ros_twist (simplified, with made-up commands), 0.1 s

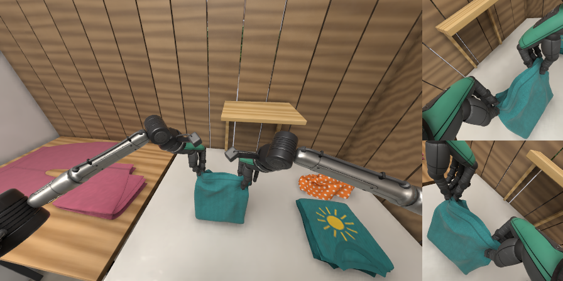R 470 -36 965, -11 10 -99, 97 25 -8, 2, tips 16 35 125, 21 53 126, 2 50 127, -12 47 122, -27 49 109. L 485 111 985, -14 -15 -98, -92 39 7, 0, tips 15 -39 124, 22 -51 126, 5 -47 123, -13 -47 122, -28 -49 109. Base. Camera 136 14 1342, 83 13 -54, 15 -99 -1

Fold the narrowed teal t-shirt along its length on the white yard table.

right_twist: {linear: {x: -0.067, y: 0.000, z: 0.054}, angular: {x: 0.02, y: -0.18, z: -0.05}}
right_gripper: {position: 0.000}
right_thumb: {thumb_x: 0.000, thumb_y: 0.000, thumb_z: 0.000}
right_index: {index_x: 0.000, index_y: 0.000, index_z: 0.000}
right_middle: {middle_x: 0.000, middle_y: 0.000, middle_z: 0.000}
right_ring: {ring_x: 0.000, ring_y: 0.000, ring_z: 0.000}
right_little: {little_x: 0.000, little_y: 0.000, little_z: 0.000}
left_twist: {linear: {x: -0.076, y: 0.008, z: 0.049}, angular: {x: 0.06, y: -0.14, z: -0.08}}
left_gripper: {position: 0.000}
left_thumb: {thumb_x: 0.000, thumb_y: 0.000, thumb_z: 0.000}
left_index: {index_x: 0.000, index_y: 0.000, index_z: 0.000}
left_middle: {middle_x: 0.000, middle_y: 0.000, middle_z: 0.000}
left_ring: {ring_x: 0.000, ring_y: 0.000, ring_z: 0.000}
left_little: {little_x: 0.000, little_y: 0.000, little_z: 0.000}
cmd_vel: {linear: {x: 0.000, y: 0.000}, angular: {z: 0.00}}
